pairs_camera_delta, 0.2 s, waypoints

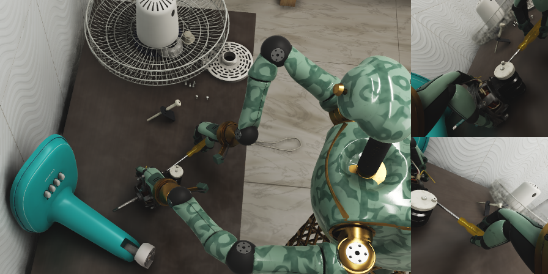R -12 25 1809, -23 55 80, -63 -71 31, 2, tips 12 31 105, 17 46 105, 4 45 105. L -133 127 1735, -15 39 91, 60 77 -23, 71, tips 4 1 103, 19 -84 106, 4 -81 105. Camera 1615, 3 -50 -86

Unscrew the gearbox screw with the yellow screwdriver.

R: position x=+0 y=-1 z=+1 grip=-2 thumb thumb_x=+2 thumb_y=+5 thumb_z=-1 index index_x=+0 index_y=-5 index_z=-1 middle middle_x=+0 middle_y=+0 middle_z=+0 | L: position x=+0 y=+2 z=+4 rotation rx=+0.3 ry=+0.1 rz=+0.2 grip=-15 thumb thumb_x=+11 thumb_y=-48 thumb_z=-10 index index_x=-2 index_y=+31 index_z=+2 middle middle_x=+0 middle_y=+17 middle_z=-1
